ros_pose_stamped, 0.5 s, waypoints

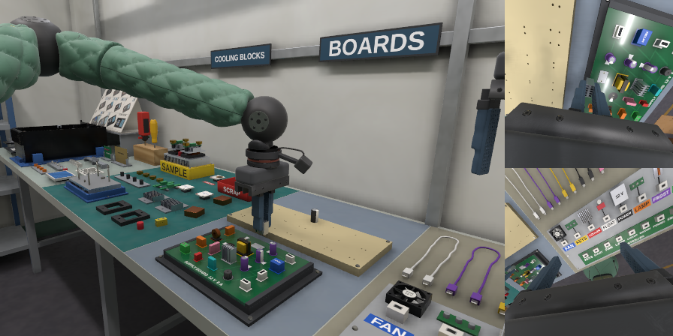R 740 8 231, 0 0 -100, 0 -100 0, 110. L 648 402 50, 0 0 -100, -96 -29 0, 13. Camera 332 -116 308, 48 85 -23, 87 -49 1
right_pose: {position: {x: 0.7398, y: 0.0076, z: 0.2315}, orientation: {x: 1.000, y: 0.000, z: -0.001, w: 0.001}}
right_gripper: {position: 0.1100}
left_pose: {position: {x: 0.6482, y: 0.4018, z: 0.0496}, orientation: {x: -0.802, y: 0.597, z: -0.002, w: 0.001}}
left_gripper: {position: 0.0128}

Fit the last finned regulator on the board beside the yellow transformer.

right_pose: {position: {x: 0.7400, y: 0.0080, z: 0.2309}, orientation: {x: 1.000, y: 0.000, z: -0.001, w: 0.001}}
left_pose: {position: {x: 0.6270, y: 0.3817, z: 0.0428}, orientation: {x: -0.802, y: 0.597, z: -0.001, w: -0.002}}
left_gripper: {position: 0.0000}
